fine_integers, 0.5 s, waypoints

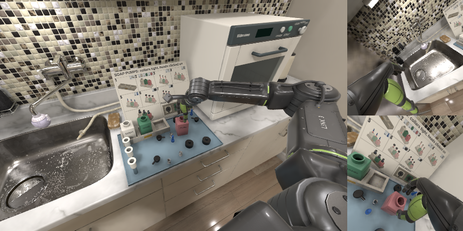R 513 -310 973, 0 0 -100, 97 -23 0, 50, tips 15 14 124, 24 79 126, 6 79 125, -10 40 66, -21 39 59. L 363 421 1268, 0 0 -100, -100 0 0, 96, tips 15 12 123, 21 -106 124, 4 -106 125, -13 -107 122, -28 -104 102. Base. Head -28 41. Camera 96 -39 1404, 66 -35 -66, -47 -88 0
51288,-31004,97264,24625,19472,-82,4985,1496,1426,12433,2387,7895,12561,599,7926,12545,-981,4018,6585,-2129,3923,5928,36322,42150,126846,22199,-22203,-1,9600,1503,1196,12309,2111,-10564,12424,395,-10618,12530,-1256,-10691,12154,-2815,-10438,10222,0,0,0,-4893,7168

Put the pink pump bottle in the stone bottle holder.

51337,-30893,95524,24632,19480,-59,1213,1544,3171,12279,2307,6237,12440,598,6392,12430,-983,4013,6481,-2117,3929,5829,36354,42139,126843,22191,-22196,3,9600,1503,1196,12309,2111,-10563,12425,395,-10617,12531,-1256,-10692,12153,-2815,-10437,10222,4,3,-1,-4888,7166
